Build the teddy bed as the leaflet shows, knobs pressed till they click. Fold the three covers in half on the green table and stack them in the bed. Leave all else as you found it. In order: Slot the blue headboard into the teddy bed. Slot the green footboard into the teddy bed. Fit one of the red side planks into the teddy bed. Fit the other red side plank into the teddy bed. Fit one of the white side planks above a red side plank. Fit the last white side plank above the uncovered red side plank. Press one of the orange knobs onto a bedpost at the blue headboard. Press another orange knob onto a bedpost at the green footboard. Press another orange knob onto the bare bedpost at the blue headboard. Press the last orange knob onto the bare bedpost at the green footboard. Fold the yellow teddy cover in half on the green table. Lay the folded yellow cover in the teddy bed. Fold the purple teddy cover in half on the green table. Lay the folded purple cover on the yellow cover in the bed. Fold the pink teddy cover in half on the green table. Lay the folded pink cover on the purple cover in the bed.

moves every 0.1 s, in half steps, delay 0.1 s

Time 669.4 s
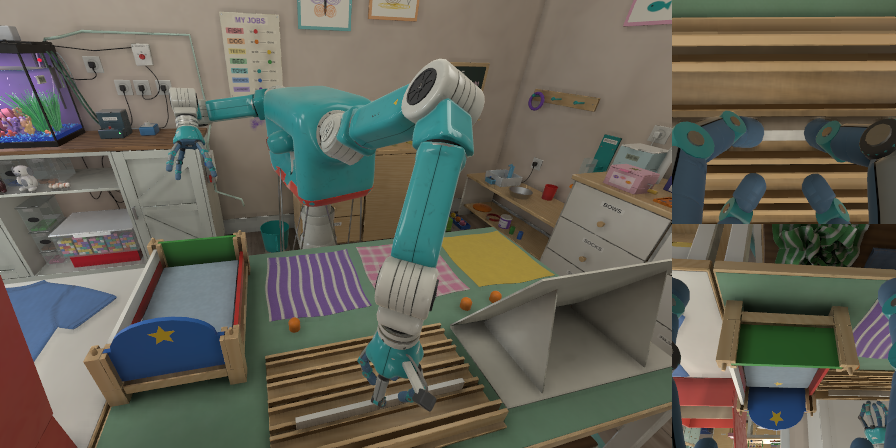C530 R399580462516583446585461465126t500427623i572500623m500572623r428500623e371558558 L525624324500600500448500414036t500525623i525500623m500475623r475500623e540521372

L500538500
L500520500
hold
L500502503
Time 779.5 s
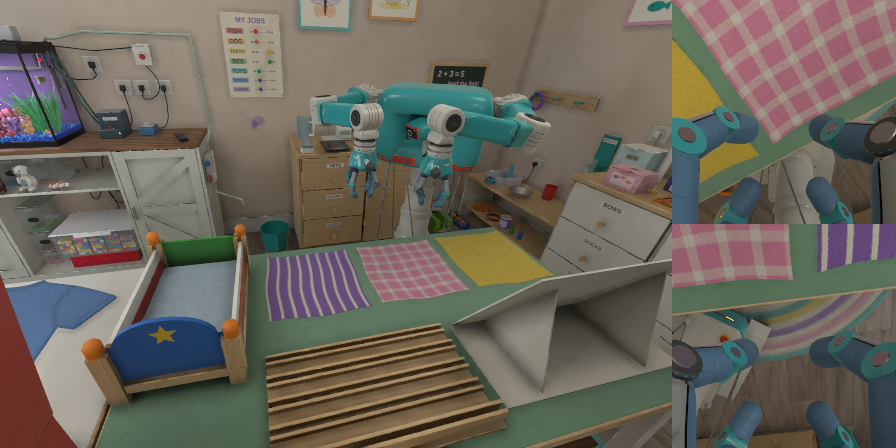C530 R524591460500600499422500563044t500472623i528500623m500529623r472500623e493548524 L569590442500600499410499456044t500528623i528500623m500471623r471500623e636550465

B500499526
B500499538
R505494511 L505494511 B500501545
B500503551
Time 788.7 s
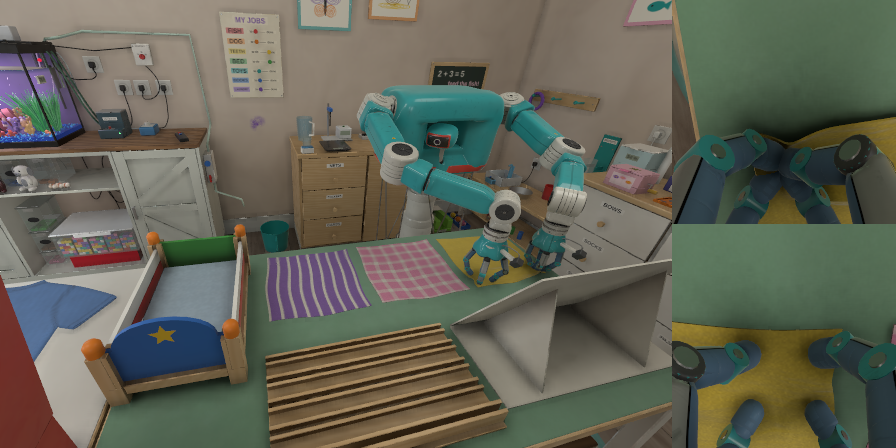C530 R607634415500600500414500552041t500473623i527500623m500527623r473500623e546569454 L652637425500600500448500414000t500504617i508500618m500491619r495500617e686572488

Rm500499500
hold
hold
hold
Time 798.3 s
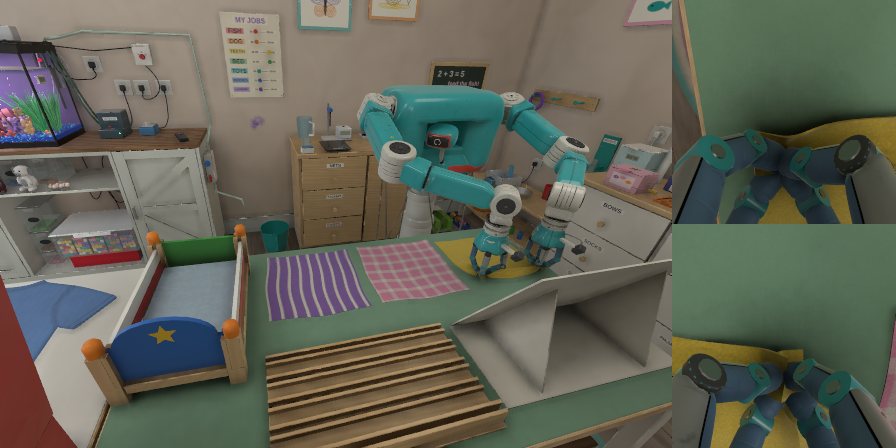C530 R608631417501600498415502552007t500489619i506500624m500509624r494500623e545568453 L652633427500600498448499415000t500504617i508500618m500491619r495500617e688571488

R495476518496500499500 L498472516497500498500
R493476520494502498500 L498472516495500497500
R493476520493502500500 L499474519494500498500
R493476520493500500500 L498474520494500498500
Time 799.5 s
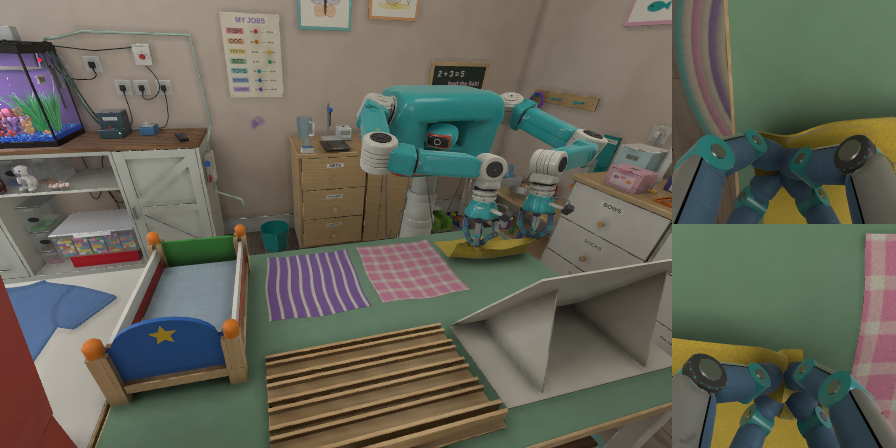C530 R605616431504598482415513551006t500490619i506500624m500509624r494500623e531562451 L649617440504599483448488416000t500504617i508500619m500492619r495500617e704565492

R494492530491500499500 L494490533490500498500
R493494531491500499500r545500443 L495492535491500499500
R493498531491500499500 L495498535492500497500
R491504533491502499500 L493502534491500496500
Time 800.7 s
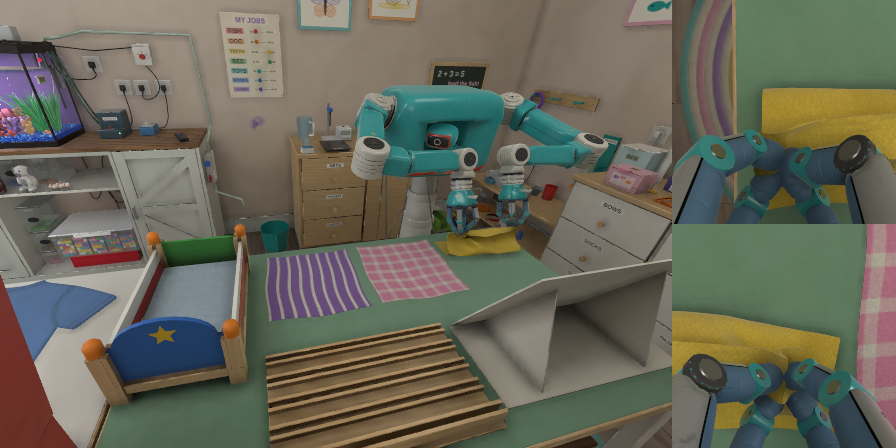C530 R601619449509592462416528547006t500490619i506500624m500509624r494500623e526565452 L645619460509592462446473420000t500504617i508500619m500492618r495500617e710570497

R494522525493500500500 L496524527492500497500
R494524525491500499500 L494526525492500497500
R494524525 L495526524494500498500
R494524523496500499500 L495526524496500499500
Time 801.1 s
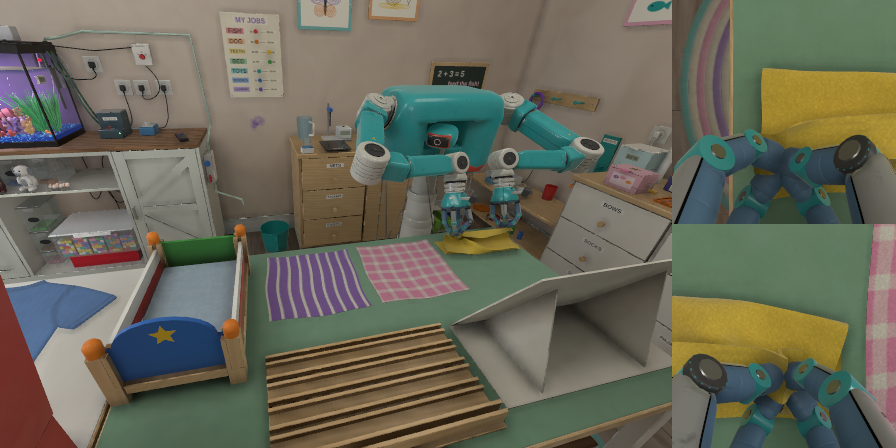C530 R600624454511590457417531545006t500490619i507500624m500509624r494500623e526570454 L644624465511590457446469422000t500504617i508500619m500492618r495500617e710574498

R495522521496500499500 L497526522
R496520517496500499500 L497522518498500499500
R498516513497500500500 L498518513498500499500
R498512510 L499514509498500499500
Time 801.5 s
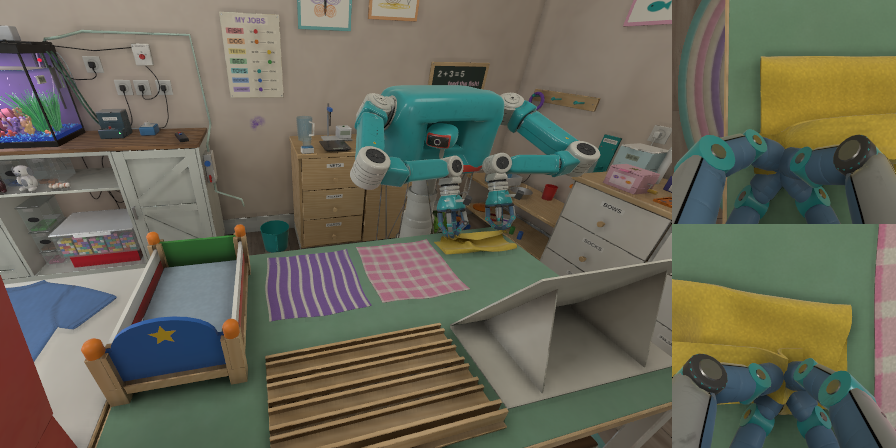C530 R600628458511589455417533545006t500490619i507500624m500509624r494500623e527573455 L643629469511589455446467422000t500504617i508500619m500492618r495500617e709578500

L499508504
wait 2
Rt500527476i457500442m500455443r544500444 Lm500535462r533500464
Rt500519486i465500462m500463463r535500464 Lt500486489i472500475m500527476r524500478
Rt500499499i490500487m500487488r511500488 Lt500507501i496500496m500503496r500500498
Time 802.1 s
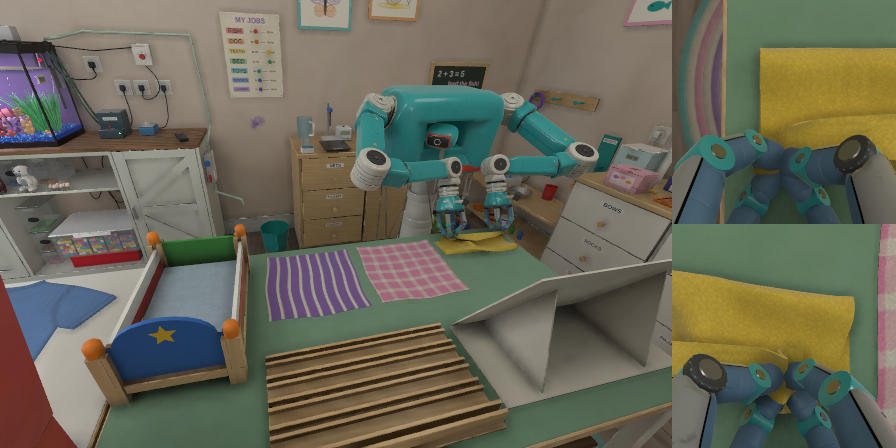C530 R599629459511589455417533544006t500490619i507500624m500509624r494500623e527575455 L643630470511588455446467423000t500504617i508500619m500492618r495500617e709579500

Rt500483504i519500499m500516499r481500500 Lt500522506i518500504m500482504r479500506
Rt500480505i523500500m500520500r476500501 Lt500525506i522500504m500478505r475500506
Rt500480505i526500501m500523501r473500502 Lt500521505i524500504m500476505r476500506
Rt500492501i514500501m500513501r486500501 Lt500508501i511500502m500488502r488500502
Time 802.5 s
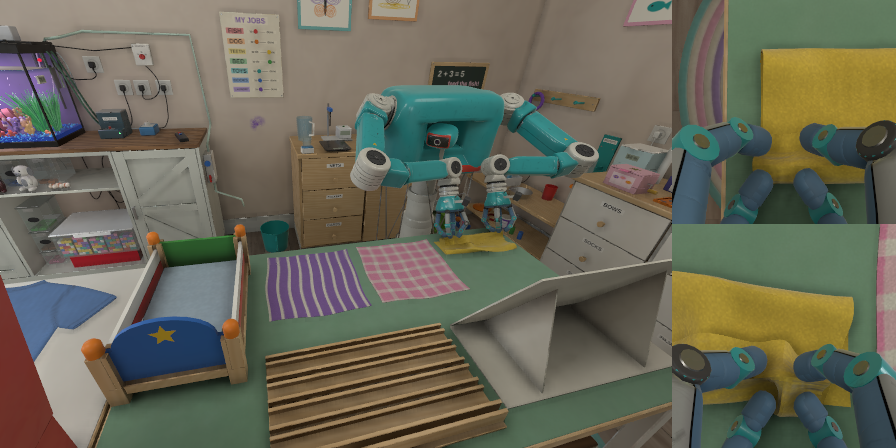C530 R599629459511589455417533544034t500474623i521500623m500522622r479500622e527575455 L643630470511588455446467423035t500525623i523500622m500477622r478500622e709579500

Rt500499500i504500500m500504500r496500500 Lt500501500m500497500r496500500
Li499500500
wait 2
Li499500500m500501500
hold
R500500503
R499494504 L499494504
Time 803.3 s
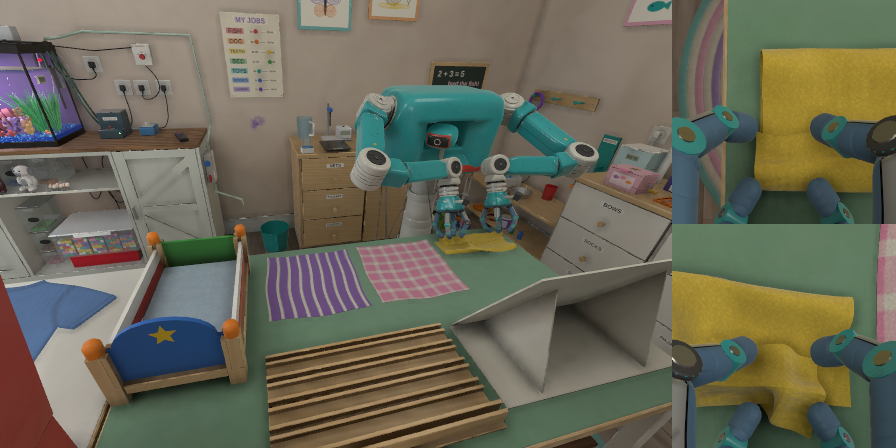C530 R599629459511589455417533544046t500471623i529500623m500529623r471500623e527574455 L643630470511588455446467423045t500529623i529500623m500471623r471500623e709579500

R499484504 L499484504
R499474504 L499474504
R499468504 L498466506e499472487
R498466503503500500500 L499466504504500501500e503456482
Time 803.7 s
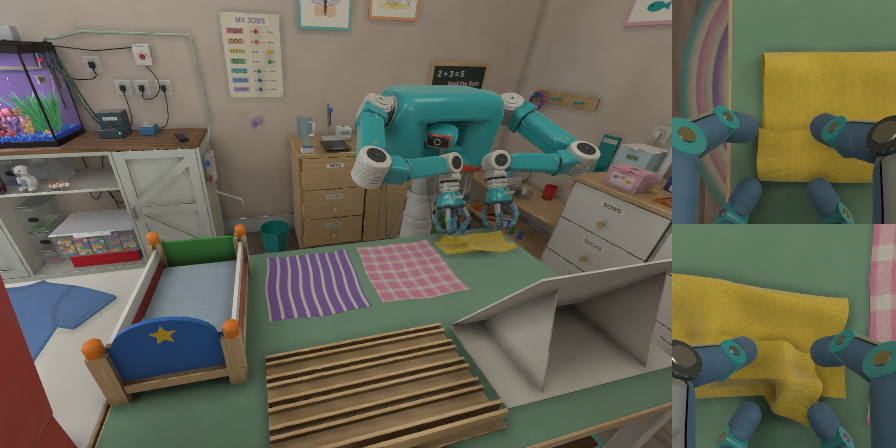C530 R599624460511589455417533544046t500471623i529500623m500529623r471500623e527573454 L643626470511588455446467423045t500529623i529500623m500471623r471500623e709577500

R498466499508500503500 L500466500509500501500e503458485
R501470491514500505500 L501470491515498503500e506468492
R503472485519500504500 L503474485518498505500
R505474476522500503500 L503474475521500505500
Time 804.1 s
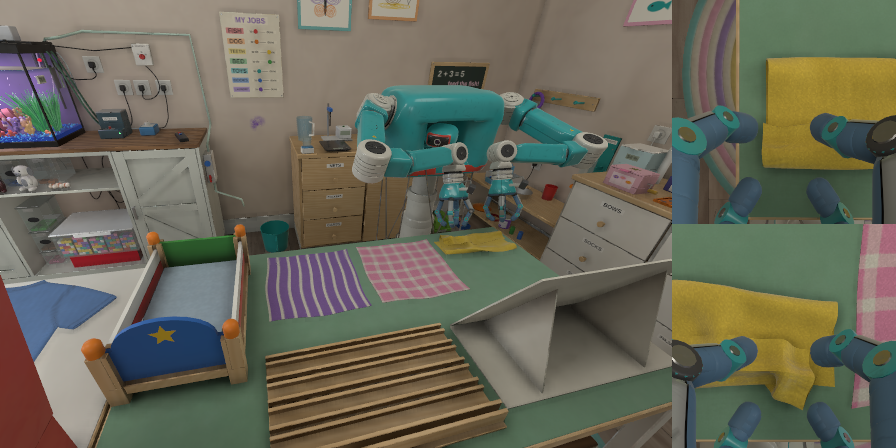C530 R599617459509592462416527547046t500471623i529500623m500529623r471500623e527568453 L643618469510592462447473420045t500529623i529500623m500471623r471500623e710569497

R505478469523500506500 L503476468523500506500
R506480460523500506500 L506478460523500506500
R508480454523500506500 L507482456523500506500
R508484447521500505500 L507484449523500506500
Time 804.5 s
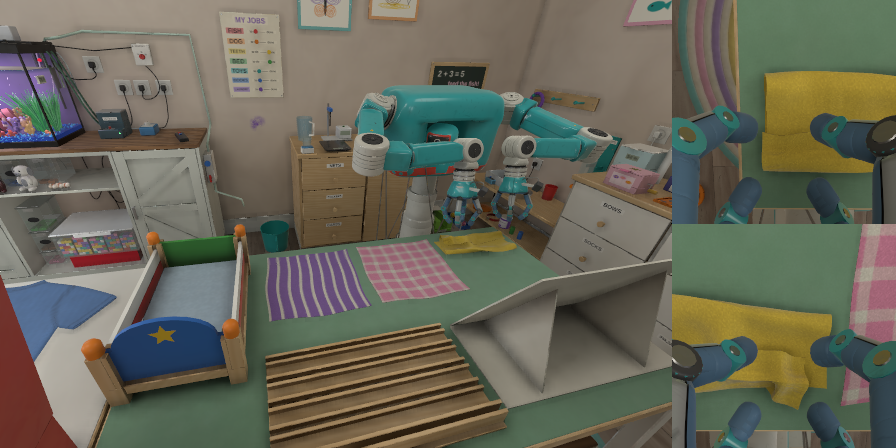C530 R600612452505598478415515550046t500471623i529500623m500529623r471500623e526563452 L645613462505598479448485416045t500529623i529500623m500471623r471500623e710564496

R510486441522500503500 L508486440521500505500
R509492443519500504500 L509490443518500505500
R508496447517500504500 L508494447517500504500
R507498459512500504500 L507498459512500504500
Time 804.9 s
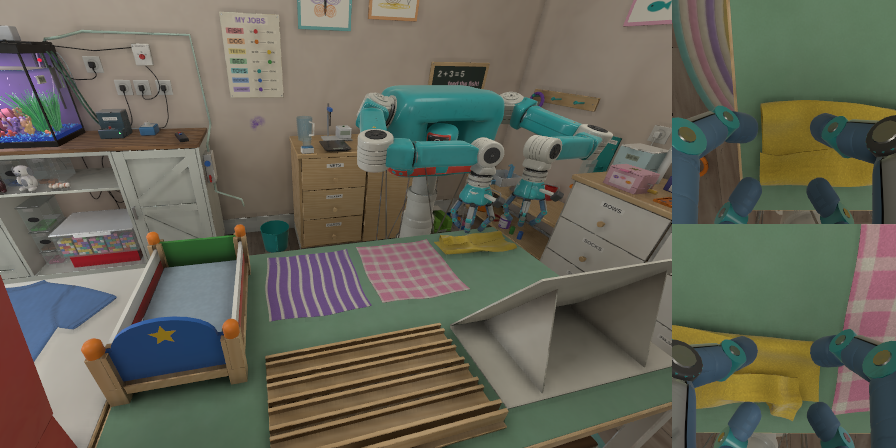C530 R602609439501600494415504552046t500471623i529500623m500529623r471500623e528560451 L646610450501600495448496414045t500529623i529500623m500471623r471500623e707561493

R505500472507500500500 L505500472508500503500
R502500487503500500500 L502500487
R500500497
hold
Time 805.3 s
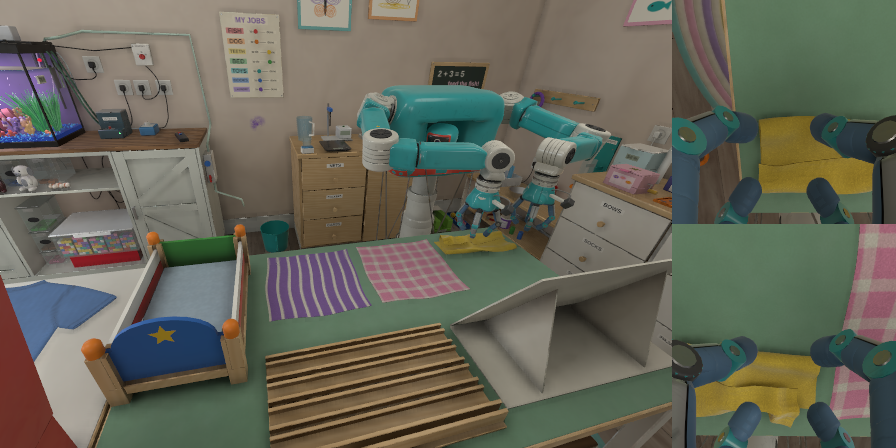C530 R603609434501600500415500552046t500471623i529500623m500529623r471500623e532559451 L647610444499600500448500414045t500529623i529500623m500471623r471500623e703560491

hold
R498504510t500494499i507500500m500506500r493500500 L499502512t500507500i507500500m500493500r493500500
R497504522497500500500 L497504522498500499500
R495506535t500495500 L493506534497500498500
R492508543497500500500 L492508543497500498500t500502500
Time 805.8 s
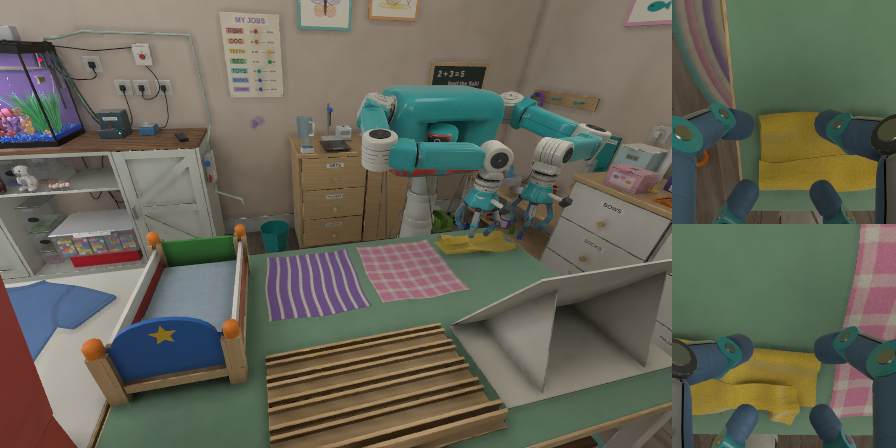C530 R603609436501600499414501552053t500467623i533500623m500533623r467500623e531559451 L647610446500600499448499414053t500534623i533500623m500467623r467500623e704561491

R490512549496500499500 L490514549497500498500
R489516554496500499500 L490518552496500499500
R492522553496500499500 L491520550496500499500
R491524547496500499500 L492524546496500499500
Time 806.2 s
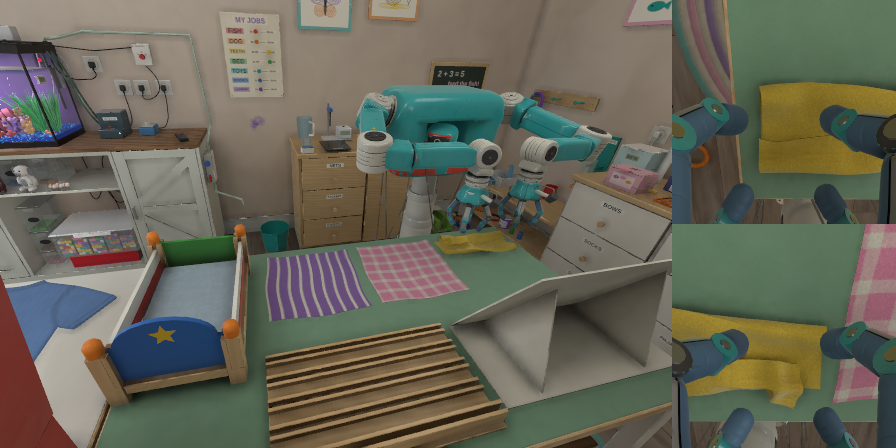C530 R601611446501600496414503552057t500465623i536500623m500535623r464500623e528561451 L645613456501600496448497414058t500536623i536500623m500464623r464500623e707563493

R493526541496500499500 L491528540496500499500
R493528537496500499500 L492528536497500498500
R494532533496500499500 L493530531497500498500
R495532528496500499500 L493532527496500499500
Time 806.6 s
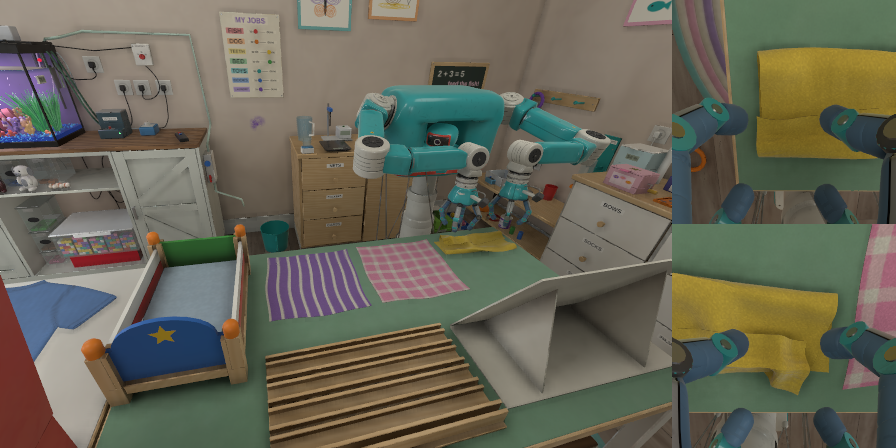C530 R600617455501600493415505552057t500465623i536500623m500535623r464500623e526565452 L643618465502600493448495415058t500536623i536500623m500464623r464500623e709567495

R495534524 L495534524496500499500
R496534519498500499500 L497536518
R495536514498500499500 L496536512498500499500
R498536510 L496536509
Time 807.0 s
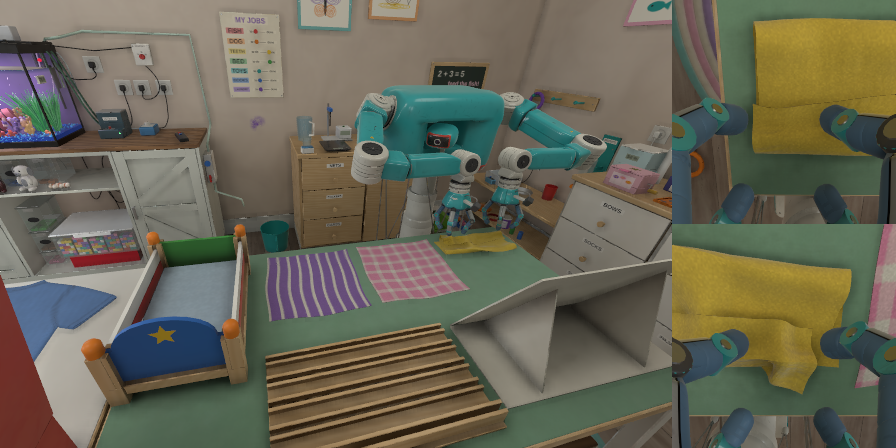C530 R598625460502599490415507552057t500465623i536500623m500535623r464500623e525571454 L642626470503599490448493415058t500536623i536500623m500464623r464500623e709572497

R498530506 L498530506
R499522504 L500520503
R499512502 L500512503
hold
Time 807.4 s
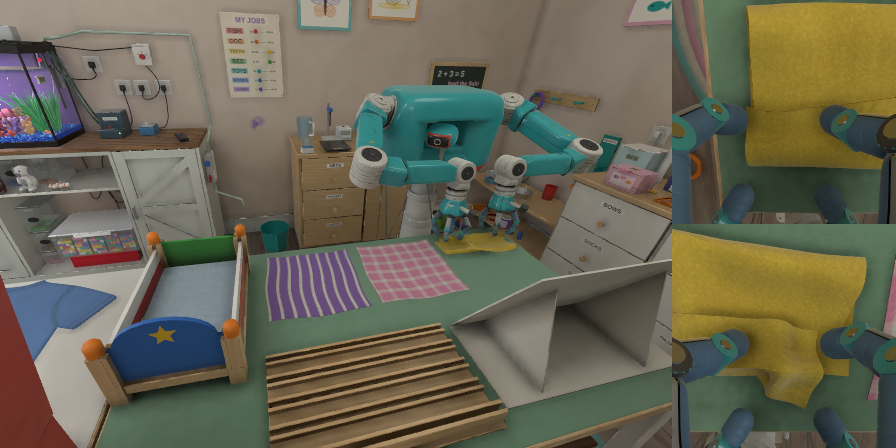C530 R598630461502599490415507552057t500465623i536500623m500535623r464500623e525573455 L642631471503599490448493415058t500536623i536500623m500464623r464500623e709574498

R500502500
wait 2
L497502500
R503502502 L494502501
R505502503 L493502503
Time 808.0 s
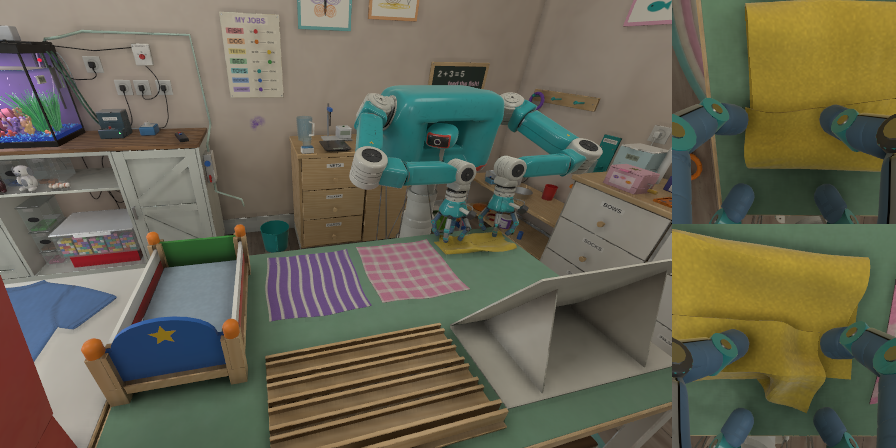C530 R598631461502599490415507552057t500465623i536500623m500535623r464500623e525573455 L642632471503599490448493415058t500536623i536500623m500464623r464500623e709575498

R503504502 L493502503
L496504502
hold
R502502501
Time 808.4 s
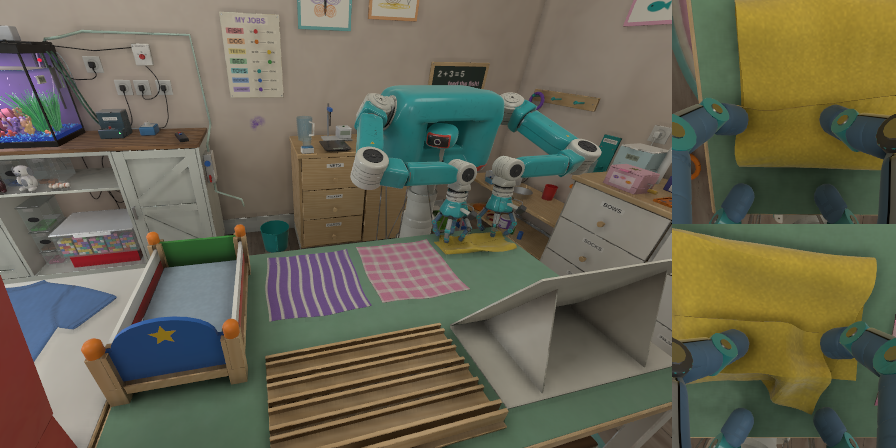C530 R599631461502599490415507552057t500465623i536500623m500535623r464500623e526574455 L640632471503599490448493415058t500536623i536500623m500464623r464500623e708575498

R502504501 L499504502
hold
Rt500504500i496500500m500496500r503500500 Lt500496500i496500500m500504500r503500500
R500502503t500505500r504500500 Lt500495500i495500500m500505500r504500500
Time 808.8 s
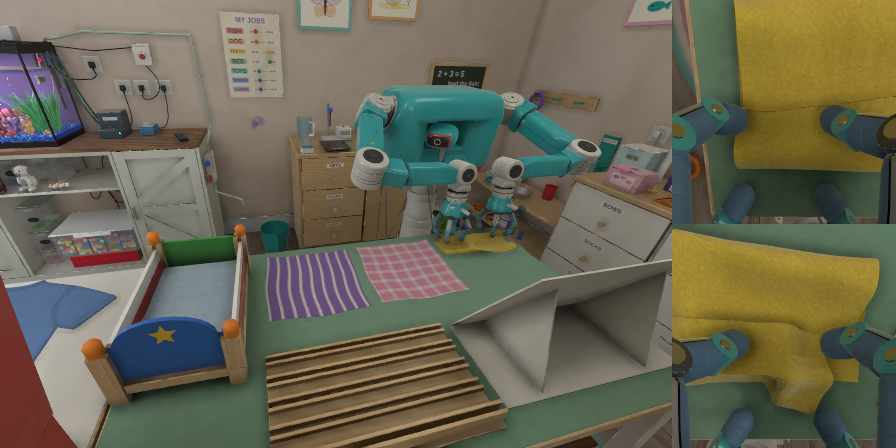C530 R599631461502599490415507552057t500465623i536500623m500535623r464500623e526574455 L640633471503599490448493415058t500536623i536500623m500464623r464500623e708575498

R500504503t500505500i496500500m500496500 L497502500t500495500i495500500r504500500
R502504501t500505500i496500500m500496500r504500500 Lt500495500i495500500m500505500r504500500
R502504501t500505500i496500500m500496500r504500500 Lt500495500i495500500m500505500r504500500
R503502502t500505500i496500500m500496500r504500500 L497502500t500495500i495500500r504500500
